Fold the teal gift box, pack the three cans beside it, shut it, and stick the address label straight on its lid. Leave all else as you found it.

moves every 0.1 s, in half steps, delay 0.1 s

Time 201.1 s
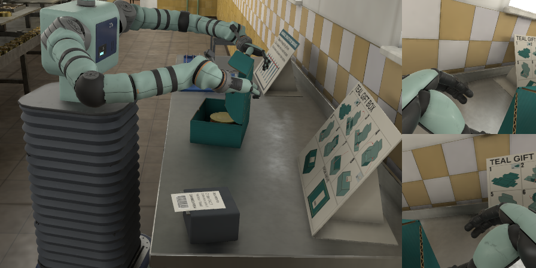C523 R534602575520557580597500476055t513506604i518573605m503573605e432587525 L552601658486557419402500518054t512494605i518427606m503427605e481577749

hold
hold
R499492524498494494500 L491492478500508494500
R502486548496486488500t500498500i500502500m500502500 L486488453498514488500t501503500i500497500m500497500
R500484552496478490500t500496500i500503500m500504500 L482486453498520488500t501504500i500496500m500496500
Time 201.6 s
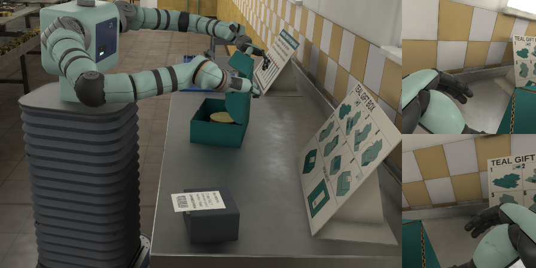C523 R534601577520557580597498478055t513506604i518573605m503573605e433587525 L551601656485557420402502520054t512494605i518427606m503427605e482577748

R496486546496474492500t500498500i500502500m500502500 L478486459500526492500i500497500m500497500
R492486544494476492500t501496500i500503500m500503500 L475486463502524490500t501504500i500498500m500498500
R486488542492482488500t501502500i499497500m500497500 L471488467503518486500t501498500i500502500m500503500
R471494535493490476500t502506500i499496500m500498500 L459494478499512474500t502496500i500501500m500502500
R455502528493496464500t502515500i499490500m500495500 L446502492491506464500t502486500i500507500m500505500
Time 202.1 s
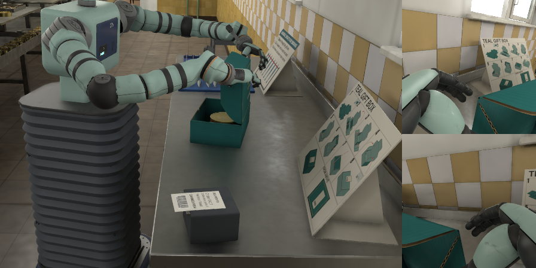C523 R533598590509561579599487499062t511502604i518576605m503576605e438590529 L546598645475560424409512539062t511498604i518424606m503424605e485581742

R443510522492496454500t503526497i500484499m500492499 L440510502488502455500t503475497i500515499m500508499
R441516518492498450500t504531494i500480497m500488498 L440516508488500451500t504465492i499523497m500513498e460534539
R445526514494498452500t502492500i501503500m500499500 L444526508488502453500t502506501i500498500m500501501
R449532512494498454500t501482502i501508501m500504501 L448532508488502455500t501518502i500492500m500496501
R453538512492500454500t500477501i500510500 L450538508490500454500t500524502i501490500
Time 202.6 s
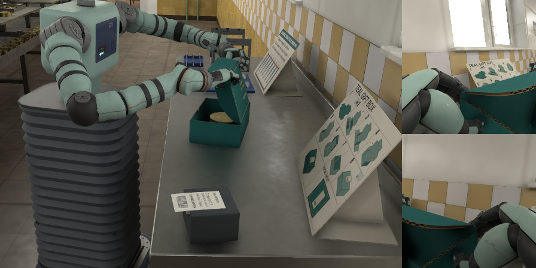C523 R520602595532559575585448504027t513525603i518563605m503565604e423603527 L532602646498559419424551539025t513474602i517437605m503435604e475589752

R457542512488500453500t501487500i500503500m500499500 L454540504492500452500t501512500i500499500m500501500
R463542513484498457500t501490499i500502499m500501500 L460542502498502454500t501510499i500498500m500499500
R470542511479496461500i500502500m500502500 L464542501504504456500i500498500m500498500
R474544509477494461500i500501500 L472544501506508456500
R478542505477492467500t501497500m500499500 L478542503510510460500t501503499m500501500
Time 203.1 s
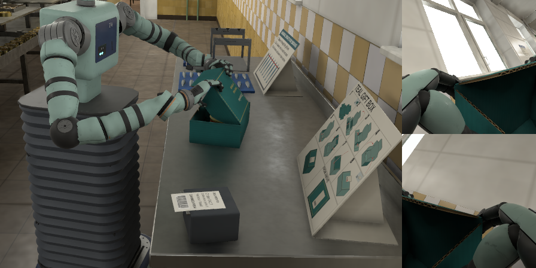C523 R511612597552552568560421514058t513501604i518573605m503570605e408625539 L522612648520551416451579537057t513498604i518427605m503430605e466601756

R484526495468486489500t500501501m500499500 L486526509525514479500t501499500i500501500m500501500
R488510488463484517500t500502501i500501500m500504500 L493508514540516502500i500499500m500496500
R488496490474496541500t500504501i500502500m500507500 L496492512541502528500t500497501i500499500m500493500
R486486493488512558500i500502500e536366395 L490484508534486547500
R482482499496520564500t500501500m500504500e535394433 L484482507530480555500t499498501m500497500
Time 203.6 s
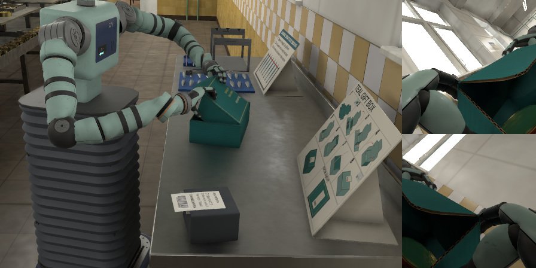C523 R506620596546568557555428542064t513500604i518577605m503574605e408619533 L518619651519568429466572560063t513500604i518423605m503426605e471587758

R484478501497524568500t500498500i500503501m500505500e541432472 L484478505530478563500t500502500i500497500m500496500e518464495
R490474504499524576500t500499500i500501501m500502500e559436484 L486474501531478571500t500501500i500499501m500499500
R494474506503526574500t500494500i500505500m500506500 L490476498527474569500t500506500i500495501m500494500
R494478508508530564500t500497500i500501500m500502500 L490478496520472561500t500503500i500499500m500499500
R494484512510540542500m500502500 L488486492508462542500t500502500i500499500m500498500
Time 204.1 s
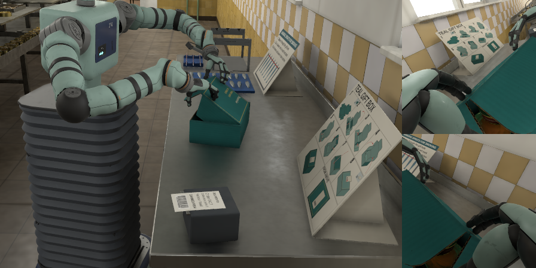C523 R502616596508586550593474528069t513499605i518581606m503581605e421596523 L514615652486586450427525563068t513500605i518420605m503420605e476575756

R493492518511550520500i500499500 L489494486497450522500i500499500
R497502520508550494500t500501500 L491504484490450496500i500499500
R501510518501546474500t500507501i500496501m500497500 L495512484489454476500t500493501i500505500m500504500
R504508512499532474500 L499508486491468476500
Rm500497500
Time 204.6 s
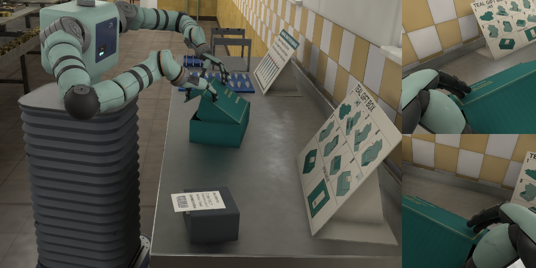C523 R502615600518582554598490482073t513497605i518582606m503583605e424598525 L513615648494582443403510524071t513502605i518419606m504417605e478580752

Rt500505500i500498500m500498500 L500500498498498496500t500496500i500502500m500503500
Lt500496500i500502500
Ri500499500m500498500 Li500502500m500503500
Rt500504500i500498500m500497500 L498498500i500502500
Li500502500
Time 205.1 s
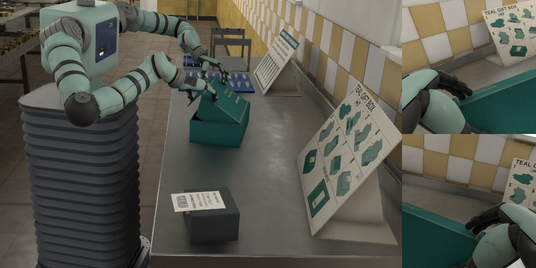C523 R503615601525581553596485477064t513503605i518577606m503580605e424601527 L513615647502581441403516518061t513496605i518424606m504420605e478584751

Lt500497499i500502500m500503500
R496498502i500499499m500497500 L500500502t500498499i500501500
Rt499503500m500496500 Lt500499500
Ri500499500 Lt499499500i500501500m499504501
Rt500502500 Lt499499500
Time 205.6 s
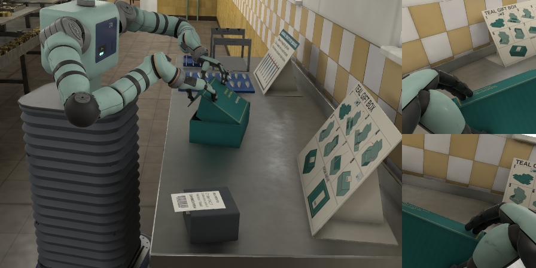C523 R503615601525581553596485477060t513505605i518575606m504580605e424601527 L513615647502581441403516519059t513495605i518426606m504421605e478584752

Rt500501500 Lt499499500i500500499
Rt500499499i500501499 Li500499500
R498500500500500494500t500499500i500501500m500499500 L498502500498500494500t500500499
R502510500497500478500t500501500i500501500m500501500 L502512500497500480500t500501500i500498500m500501500
R506518500493502468500t500499500m500498500 L506518498493498468500i500499500m500502500
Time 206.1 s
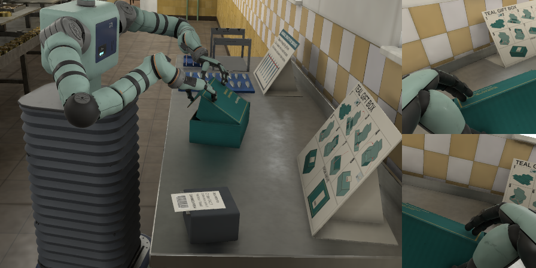C523 R503616601527580553596483477060t513504605i518575606m504578605e423602527 L514616648503580440403517519059t513496605i518425605m504423606e477585752

R508520498493502468500 L508520498491498468500
R508520498495500474500t500499499i500498499m500496500 L508522498493500474500t499499500m500500499
R506520498497500486500t500505500i500499500m500499500 L506520498t499492500i500504500m500501499
R502518500t500508500i500499500m500499500 L502520498500498496500t499491500i500505500m500501500
R498520502498502500500t499502500m500499500 L498520500504498500500m500502500
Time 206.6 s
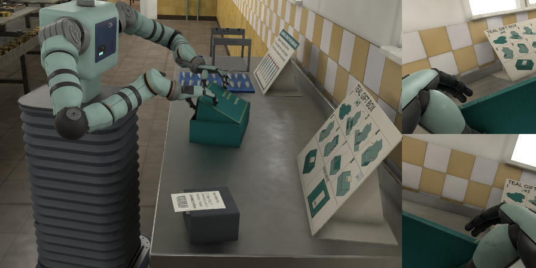C523 R505621601545575549589460478059t513503604i518574605m504575605e415613531 L516621647521574436410540517059t514497604i518425605m503425605e471598752

R492518502498502506500t499495500i500503500m500502500 L494518500506498504500i500502500
R490512502497502514500t499494500m500502500 L490512502506498512500t499498500i500499500m499501500
R490506504499502520500t500495500i500504499m499503500 L488506502507500518500t500503500i500495500m499499500
R488504504501500522500t500495500i500505499m499505500 L488504502509500520500t500508500i500490500m499497500
R484506503499500518500m499504500 L486506501509498516500t500504500i500494500m499501501
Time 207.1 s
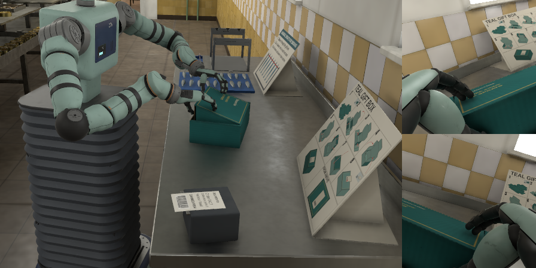C523 R504625601539579547592468477065t512501604i518577605m504579605e416614531 L514626647516579441407532518059t512496604i518427605m504421605e472598751

R482510503495502514500t500496500i500504500m499505500 L482512503510498512500t500507500i500493500m499497501
R480516505494502510500t500497500i500503500 L480518503510500506500
R484522507492502504500m500501500 L482522501508498498500m499500500e500508494
R488524506490502498500m500499500 L486524501506498494500e496518492
R494522502494500492500 L492524500502500492500e490524496
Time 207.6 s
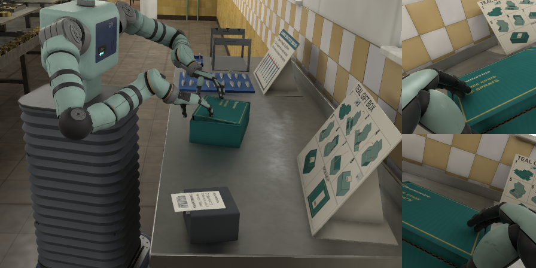C523 R499630602531585543595478477077t512495604i518583605m503586605e417614532 L510630648511585448404523518076t512505605i518417606m504414605e474597750

R498518500498500492500m500497500 L496520500500500494500m499503500
R498508500 Lm499504500
Rm499497501 L500506500500500500500m499506501
Rm499495501 Lm499507501
R500502500500500502500 Lm498508501
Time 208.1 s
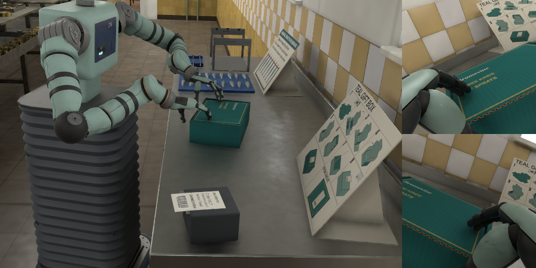C523 R499634602535584541593472477078t512495604i518583605m504587604e414617533 L509634648516584449406529518078t512505605i518417606m504412604e472601749

Rm498494502 Lm498509502
hold
R500492502t500501500i500499500 L500488500t500499500m498504501
R500468504498498502500 L502448504504506502500t500494501i500503501m499505501
R500446510494496498500t500504500i500497500m500496500 L505418514508514498500t500486502i500508501m500504500
R497442518490496496500t500503501i500497501m501501500 L505428528516528495500t501474500i500516501m500508500
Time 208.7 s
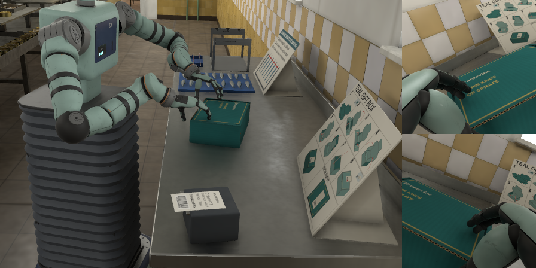C523 R499631603535585540593472478074t512496604i518582605m503582606e416616533 L510629649515585449406528520073t513503605i518417606m503417605e473598750

R497450528486494491500t500511501i500491501m501499499 L507448538522538493500t500501499i500499499m500503500
R497458538480490487500t500503500i500495500m500497499 L510460542522542493500t500507499i500497499m500504500
R498468542476490487500t500506499m500492499e549496524 L512466545522542491500t500507499i500497499m500505500
R500476544476490487500t500500499i500497500m500495500e547496528 L512468545524542491500t500501499
R500480544477488485500t500505499i500495500m500492500e543500532 L512470543524544491500t500495499i500506499m500505499
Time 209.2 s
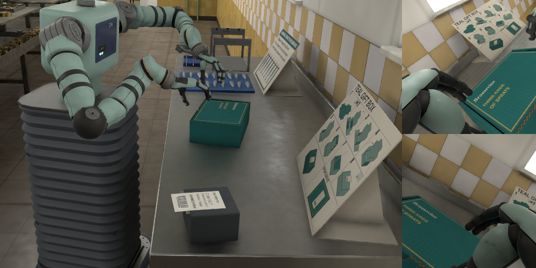C523 R499620609540587530592462488062t513503605i518575605m504579605e427614537 L512617658507592461419528551060t513496605i518423606m503423605e473571759

R498482544475488485500t500504500i500495500m500495500e541502532 L512468543524544491500t500498500i500503500m500505500
R496484544475488485500t500508500i500492500m500492500e541500534 L512468543524542491500t500496500i500504500m500505500
R496482544475488485500t500511500i500490500m500489500e539496534 L512468541524542489500t500496500i500505500m500505500
R497484536480492487500i500494500m500497500e533496529 L509474534518536491500i500504500
R497490518490496494500t500499500i500499500m500499500e517496515 L503484518510520496500t500496500i500505500
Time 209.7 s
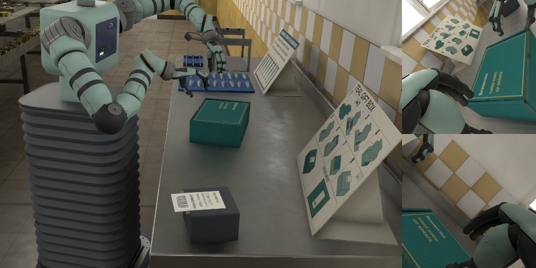C523 R500615622550586512585449511041t513512604i518565605m504566605e439614546 L516609672505599484453517587047t513491605i518430605m503432605e469553762

R498496504t500501500i500498500m500497500e504498502 Lt500494500i500504500m500502500
Rt501507499i500494499m500496500 Lt499500500i500501500m500501500
Rt500501500i500499500m500499500 Lt500500499i500501500
Rt500502500i500498500m500499500 L496498498t500501500
Rt500499500i500501500m500499500
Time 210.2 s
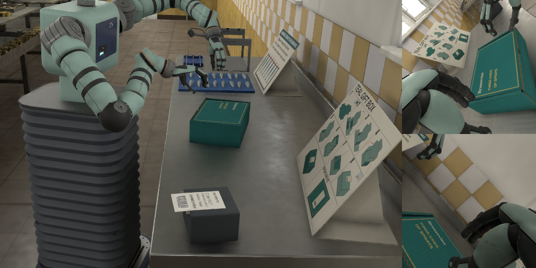C523 R500614625552585509583447515030t513519604i518560605m504562605e441614548 L517607674506599487461514591040t513487605i518434605m503435605e468552762

R498496498
hold
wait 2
B500497500
B500492500
Li500499500 B501485500
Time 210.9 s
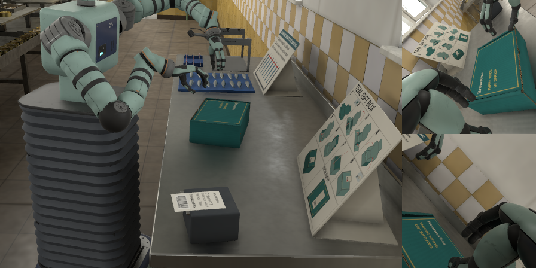C523 R500614624552585509583447515030t513518604i518560605m504561605e440614548 L517607674505599487461514591039t513487605i518435605m503435605e468552761

R496498492 B501478500
B501471500
B502464500
B502459500
B502454500
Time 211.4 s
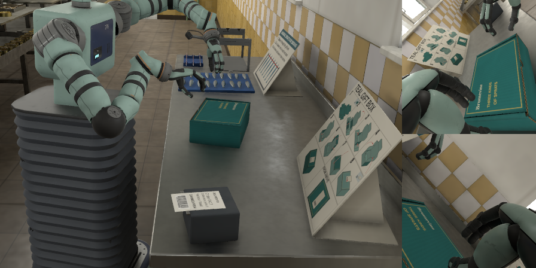C523 R498614611552585509583447515030t513518604i518560605m504561605e438614534 L514607660506599487461514591040t513487605i518434605m503435605e467552748

B502448500
B503443500
B503440500
B503437500
B503434500
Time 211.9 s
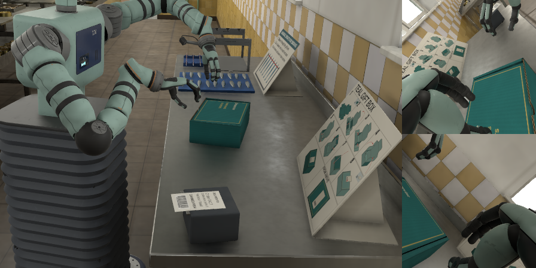C523 R494614585552585509583447515030t513518604i518560605m504561605e433614505 L510607635506599487461514591040t513487605i518434605m503435605e462552719

B503431500
B503430499
B503430499
B503429500
B503430500
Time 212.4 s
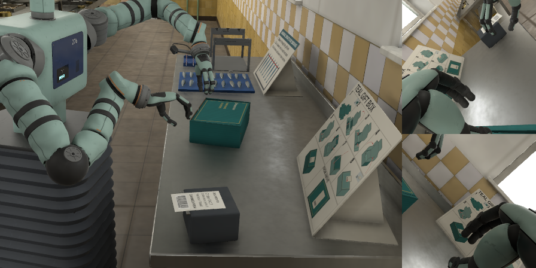C523 R487614543552585509583447515030t513518604i518560605m504561605e427614467 L504607593505599487461514591040t513487605i518434605m503435605e456552681

B503431500
B503433500
B503436500
B503440500
B503443500
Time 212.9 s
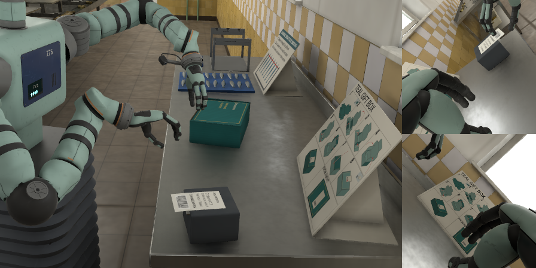C523 R481614506552585509583447515030t513518604i518560605m504561605e421614430 L498607555506599488461514591040t513487605i518434605m503435605e450552644

B502447500
B502453500
B502458500
B502464500
B501470500
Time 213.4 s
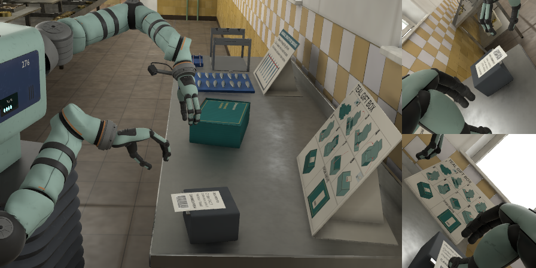C523 R477614480552585510583447515030t513518604i518560605m504561605e417614402 L493607529506599488461513591040t513487605i518434605m503435605e445552616

B501477500
B501484500
B500490500
hold
hold
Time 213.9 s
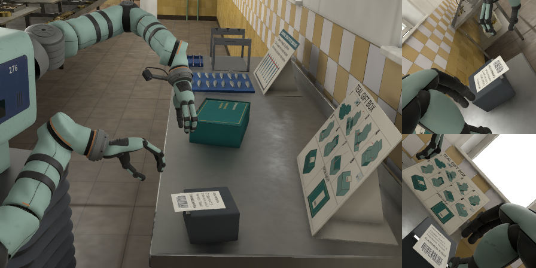C523 R474614466552585510583447515030t513518604i518560605m504561605e415614390 L491607516506599488461513591040t513487605i518434605m503435605e443552604

hold
hold
hold
hold
hold
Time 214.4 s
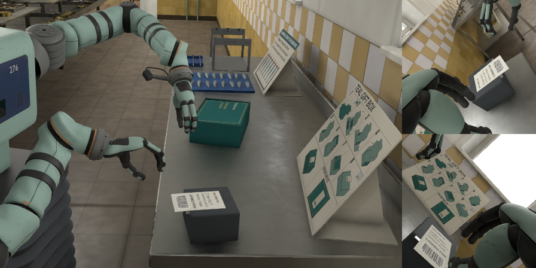C523 R475614467552585509583447515030t513518604i518560605m504561605e415614390 L491607517505599487461514591040t513487605i518434605m503435605e443552604

hold
hold
R500520498501498478500
R502544498502496458500t500505500i500498500m500499500
R500552498502494452500t500501500i500499500e453516474
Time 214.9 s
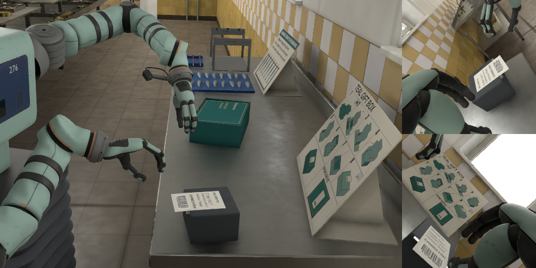C523 R475614467554583510582445515030t513518604i518561605m504561605e413615389 L491607516505599487461514591040t513487605i518434605m503435605e443552604

R500552498502492450500t500504500i500498500m500499500e459516482
R506552498502492452500t500498500i500501500e466522495
R514552503502492456500t500499500i500501500e480522509
R532544507501494470500e503514522
R550532510501496484500e523506529
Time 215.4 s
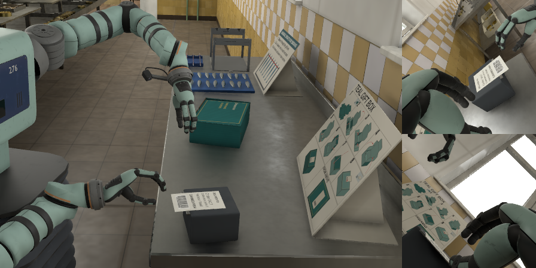C523 R478629467586548515546413518028t513520604i518560605m504560605e403620387 L491607516506599488461514591040t513487605i518434605m503435605e443553604

R550518510e529502525
R538504507t500502500i500498500m500498500e525498519
R520498503t500504500i500496500m500495500
hold
Rt500503500i500496500m500495500
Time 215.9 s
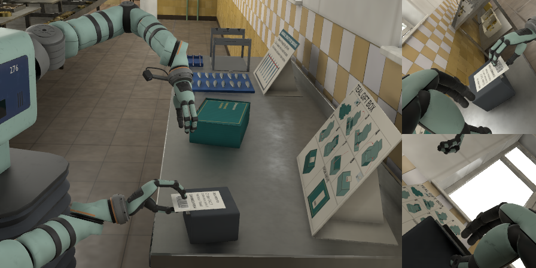C523 R490634469589542516539410519026t513520604i518559605m504559605e408621392 L491607516505599487461514591040t513487605i518434605m503435605e443552604

Rt500503500i500496500m500495500
Ri500496500m500495500
Rt499503500i500496500m500495500
Rt499503500i500496500m500495500
Rt500503500i500496500m500495500
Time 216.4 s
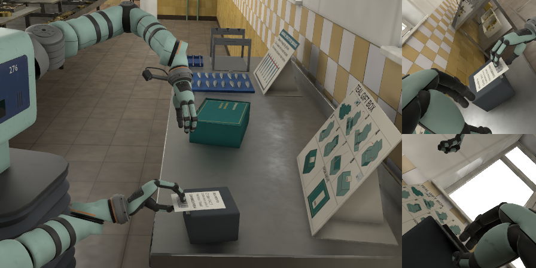C523 R490634469589542516539410519013t513525604i518552605m504550605e408621392 L491607516505599487461514591040t513487605i518434605m503435605e443552604

Rt500504500i500496500m500495500
Ri500495500m500495500
Rt500504500i500495500m500499500
Rt500504500i500495500m500500499
Rt500504500i500500499
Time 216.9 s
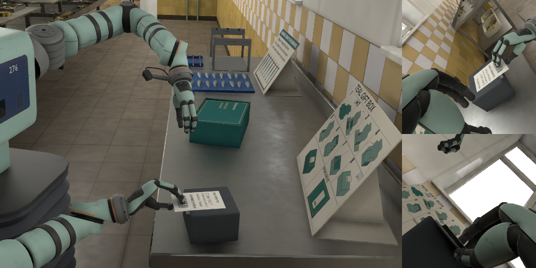C523 R490634469589542516539410519003t513530604i518546606m504545606e408621392 L491607516506599487461514591040t513487605i518434605m503435605e443552604

Rt500504500i500500499
Rt500505498i499493498m500498499
Rt502517492i499484494m500493497
Rt504527485i498477489m501489494
Rt504529483i496476487m501489494
